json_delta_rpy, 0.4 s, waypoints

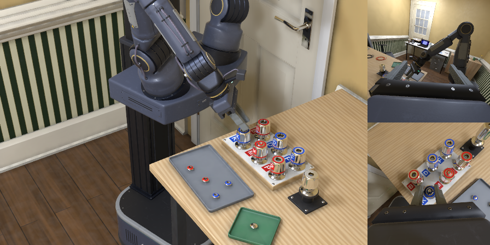R 441 -220 99, 49 32 -81, 54 -84 0, 28. L 307 32 390, 6 -100 -7, -99 -7 13, 110. Camera 1257 -1406 1145, -54 60 -59, 76 65 -2

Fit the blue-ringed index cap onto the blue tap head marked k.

{"right": {"position": {"x": -0.1, "y": 0.0, "z": 9.2}, "rotation": {"roll": -8.7, "pitch": 13.3, "yaw": -1.7}, "grip": 0.00}, "left": {"position": {"x": 0.4, "y": 0.9, "z": -0.2}}}
